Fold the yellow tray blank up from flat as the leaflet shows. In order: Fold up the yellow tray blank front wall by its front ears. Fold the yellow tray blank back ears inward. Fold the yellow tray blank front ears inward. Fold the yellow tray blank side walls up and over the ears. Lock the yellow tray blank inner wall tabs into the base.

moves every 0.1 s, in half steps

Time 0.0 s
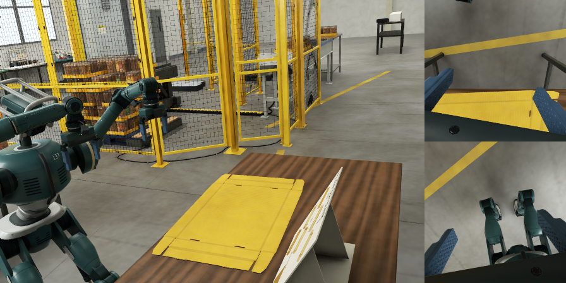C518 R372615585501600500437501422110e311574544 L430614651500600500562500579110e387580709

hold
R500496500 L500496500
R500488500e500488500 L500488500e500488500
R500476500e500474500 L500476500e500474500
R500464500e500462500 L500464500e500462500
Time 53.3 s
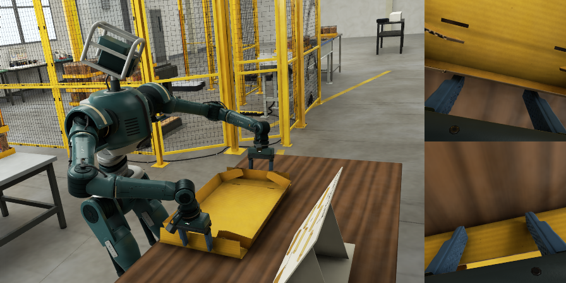C518 R472675528508598516411499545080e395604518 L539676662491598483411500545080e493611725

R495534488477500510500 L503532511524500488500
R500520500479498511500 L498520499523500490500
R505508512486498507500 L493508486515500491500
R509500521491500504500 L490500477510500494500
R510496523493500502500 L488496476
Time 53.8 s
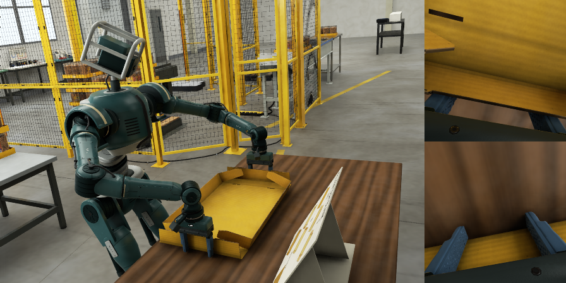C518 R472680528501600501411500545080e400605520 L539680662500600499411500545080e494611721

R512486526 L486488474
R515476531 L485478469498500501500
R516470533 L484470467
R519466538 L481466462
R523468547 L477468455
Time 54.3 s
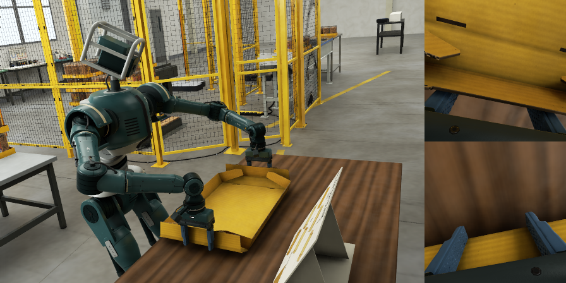C518 R473673530499600498411500545080e402603520 L538674660501600502411500545080e495609720

R526472552 L474474448
R527484557 L471484445
R525492554e529496510 L472494447
R518484540 L481486462
R512474526 L488472474
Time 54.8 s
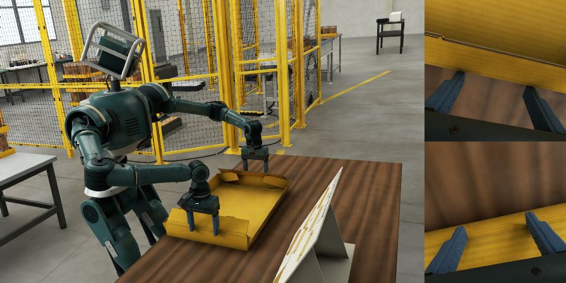C518 R478668540499600499411500545080e407601521 L533669649500600501411500545080e497608715

R512468524 L488466476
R513472528 L485472471
R513488528 L485488471
R512504526 L488502474
R509520519 L491512481
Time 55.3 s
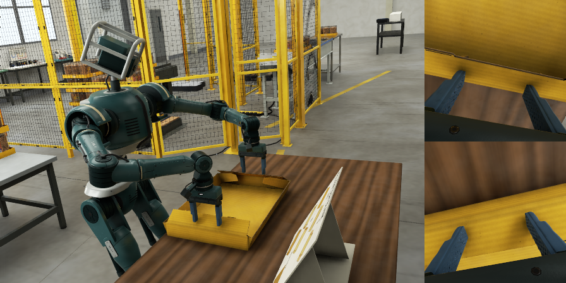C518 R481663546500600500410500544080e411600523 L530663643500600500411500545080e498607712

R507530514 L493514486
R502534507 L493510488
R501534504 L493506486
R501528504 L494506484
L496510484
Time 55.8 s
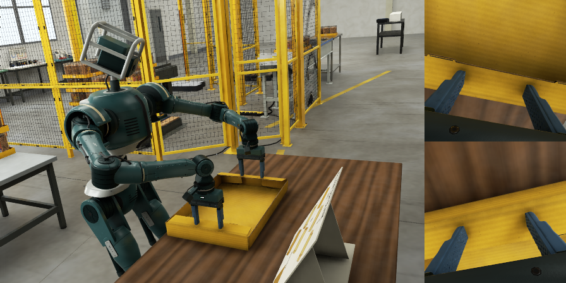C518 R482666547500600500410500544080e412602524 L528665640500600500411500545080e498608709

L497520487
R500518506 L497532489
R503506511 L498540491504498499500
R506494516502500501500 L496544491509498496500
R507492512 L498540493
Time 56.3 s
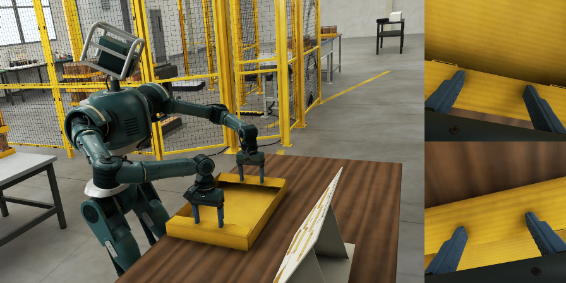C518 R482666548500600500410500544080e413602524 L527670638501600502411500545080e498611706

L498520499
L499512504500500500500
hold
R501504502
R504518509 L499514502502500499500
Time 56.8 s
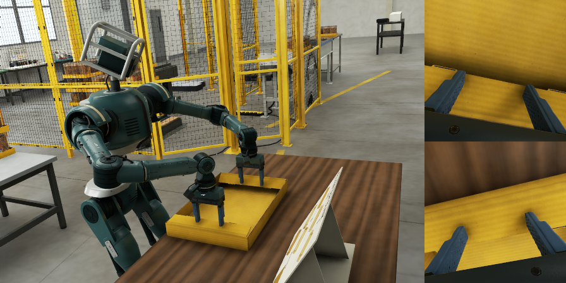C518 R483665549500600500410500545080e413601524 L527672637502600505411500545080e498611705

R508534517 L499518502
R508542517495500503500 L501520504504500499500
R505544512490500506500 L502520507505500497500
R500544500485500509500 L502524509505500495500
R496544493485500509500 L504530509507500496500
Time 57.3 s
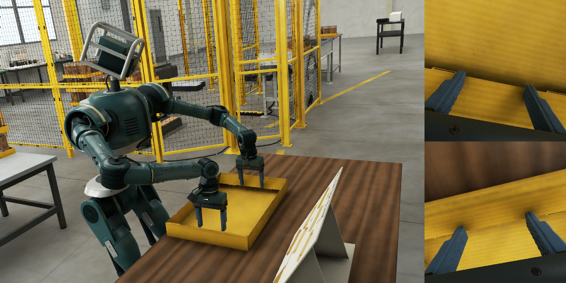C518 R484673552497600493411501545080e418604528 L527674638504600508411500545080e498612703

R493544488490500508500 L507536514507500498500
R490538483495500505500 L509536519505500497500
R488530476 L514528526
R485520469498500501500 L515520529
R482520464 L518520536
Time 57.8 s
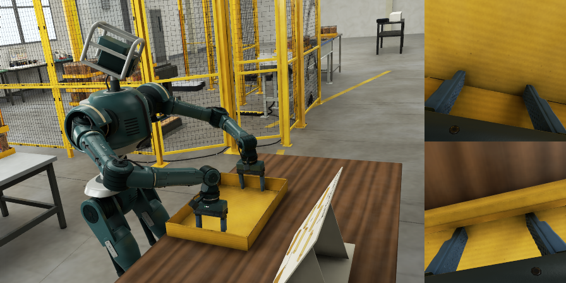C518 R483679550495599490410500544080e418606529 L528680639505599510411500545080e498613703

R478522457 L522522543
R477522453 L523522547
R476522450 L526522550
R473522445 L529522555
R472520443 L530520560
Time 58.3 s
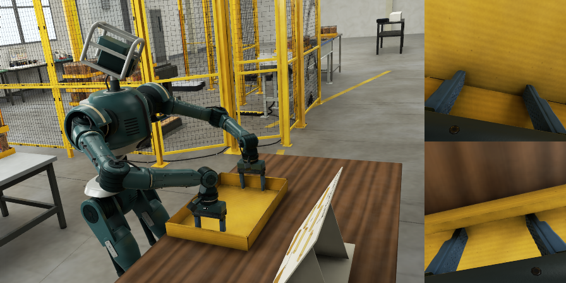C518 R483679549497600493410500544080e416606528 L528680640503600506411500545080e497613705

R472518443488500507500 L529518561
R476516448490500506500 L529516555510500494500
R478514457 L523516545
hold
hold
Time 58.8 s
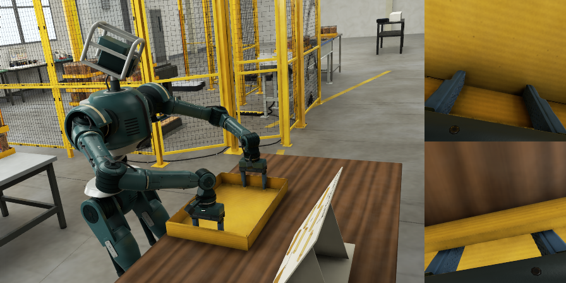C518 R481679546497600494410500544080e414606526 L530680644503600506411500545080e497613708

R493500486493500504500 L505500512507500496500
R504484507497500503500 L496484491503500497500
R510456517504500499500 L492456481496500501500
R510434517510500494500 L492434483490500506500
R503430503508500494500 L497428495491500504500
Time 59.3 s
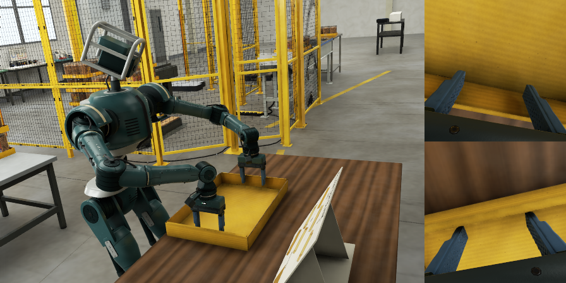C518 R482673548498600497411500545080e413604525 L529674642502600504411500545080e498610709

R498436493505500497500 L503436505493500502500
R491458481 L511458520
R487484472 L515484529
R488512476 L512510524
R493528488 L507528512
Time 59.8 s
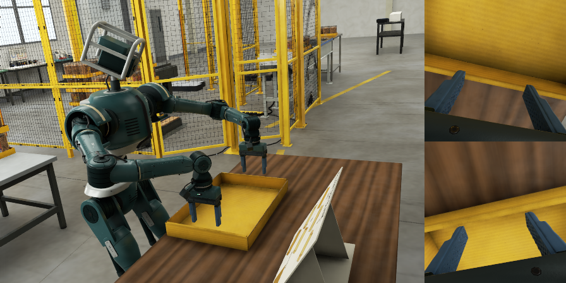C518 R480663544500600500411500545080e409600522 L531663646500600499411500545080e498607714

R497534495 L503534505
R501528498 L499528502
R500522500 L500522500
R500528500 L500526500
L500528500
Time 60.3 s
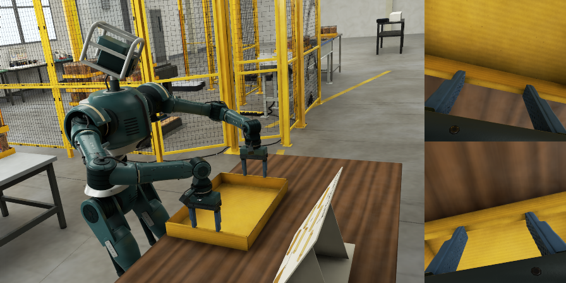C518 R480667543500600500411500545080e409602522 L531667646500600499411500545080e497608713

hold
hold
R498502499499500502520 L499502504500500500520
R495474497 L498474506
R491436496 L497434512501500498500
